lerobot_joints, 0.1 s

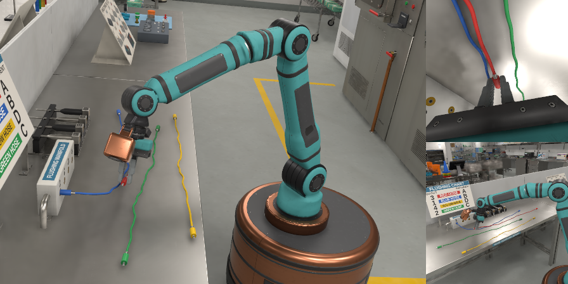R joints -11 16 93 15 55 -56, 841 206 41, 22 26 -94, -86 51 -6, 14. Camera 1182 1434 785, -40 -81 -43, -91 39 10
{"j1.pos": -11.4, "j2.pos": 16.3, "j3.pos": 93.4, "j4.pos": 15.2, "j5.pos": 54.9, "j6.pos": -55.6, "grip.pos": 13}

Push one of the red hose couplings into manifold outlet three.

{"j1.pos": -12.4, "j2.pos": 16.0, "j3.pos": 91.8, "j4.pos": 6.5, "j5.pos": 52.6, "j6.pos": -32.9, "grip.pos": 0}
